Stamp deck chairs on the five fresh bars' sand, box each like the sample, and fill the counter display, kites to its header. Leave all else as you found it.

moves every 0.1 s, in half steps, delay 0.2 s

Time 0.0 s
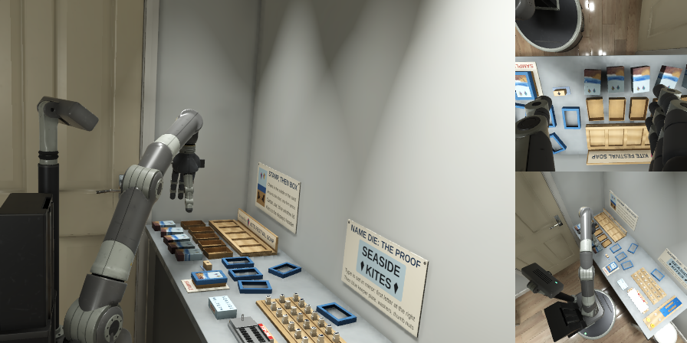C510 R442608684500600500469500595152t500408676i530590678m500590678r470590678e424576595

hold
R500498500
R500490500e500492500
R500482500e500480500
R501474498e501472498
R500468500e501466498
R500460500e500460500
R500452500e499460504
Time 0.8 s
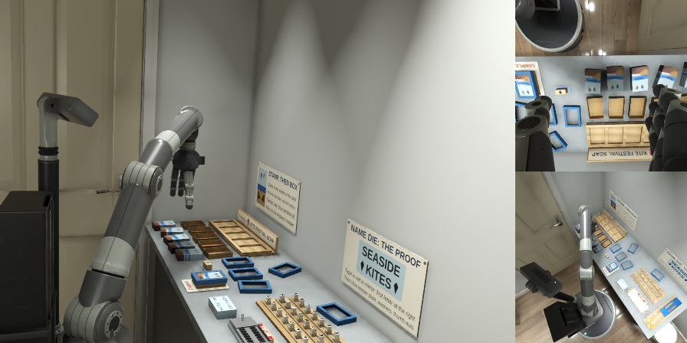C510 R442604684500600500469500595152t500408676i530590678m500590678r470590678e424573595

R500446500e500464508
R500452500e501462504
R500458500e500460500
R501458498e500458500
R501458498e500458500
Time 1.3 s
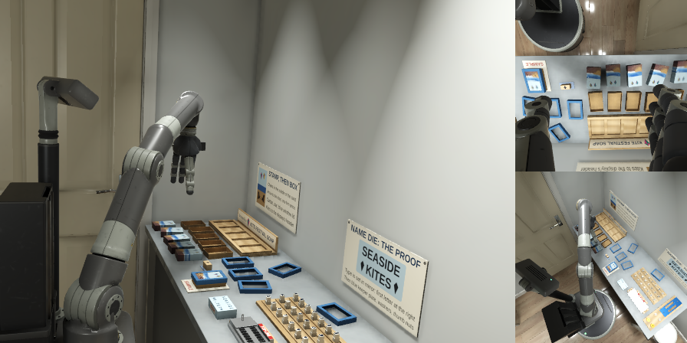C510 R442591685500600500469500595152t500408676i530590678m500590678r470590678e424562596

R500462500e501458498
R500460500e500458500
R500456500e499460502
R500458500e500460500
R500460500e500460500
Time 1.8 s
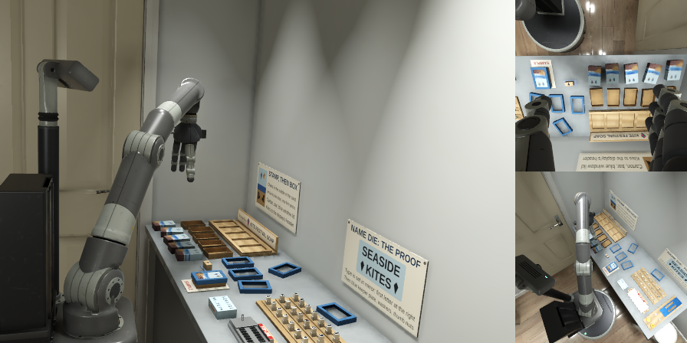C510 R442580684500600500469500595152t500408676i530590678m500590678r470590678e424550596

R501460498e500460500
R501462498e501460498
R500464500e501460498
R500460500e499460502
R500460500e500460500
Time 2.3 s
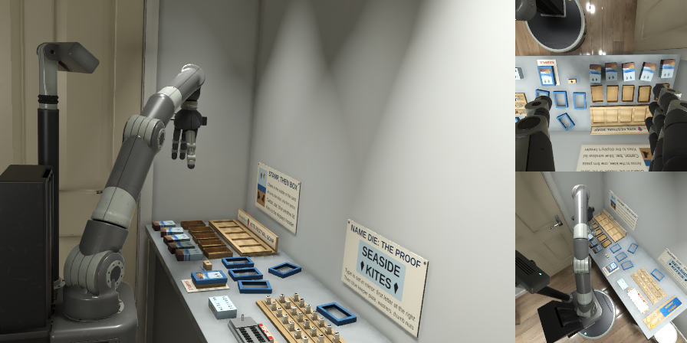C510 R442569684500600500469500595152t500408676i530590678m500590678r470590678e424539596

R500460500e500460500
R500458500e500460500
R500458500e500458500
R501458498e500458500
R501460498e501460498
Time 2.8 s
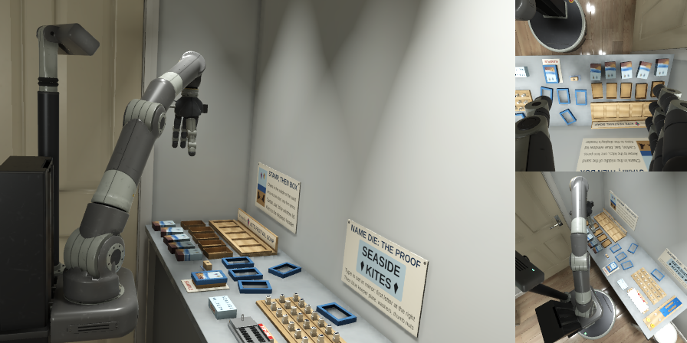C510 R442557684500600500469500595152t500408676i530590678m500590678r470590678e424528596

R500460500e500460500
R500460500e500458500
R500460500e501458498
R500460500e501458498
R500464500e499456498
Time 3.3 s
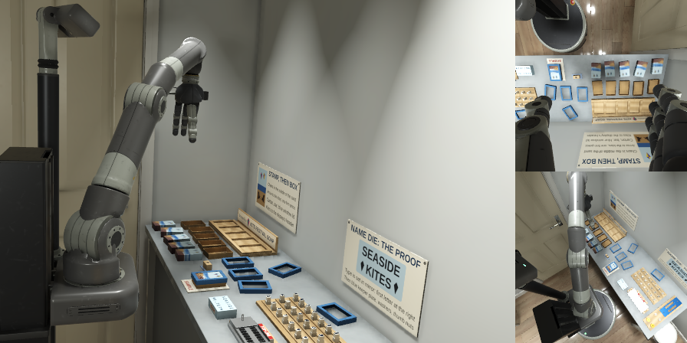C510 R442546684500600500469500595152t500408676i530590678m500590678r470590678e424517596

R500470500e500454494
R501478498e500466494
R501486498e501484498
Re500496500
hold
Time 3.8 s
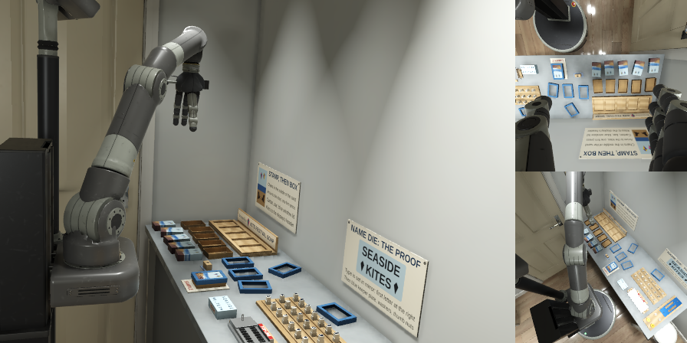C510 R442537684500600500469500595152t500408676i530590678m500590678r470590678e424505595

hold
Rt500501500i500499500m500499500r500499500
R503496497500496500500t500509500i500491500m500491500r500491500
R503494495500492500500t500512500i500488500m500488500r500488500
R506496491502488501500t500511499i500489499m500489499r500489499
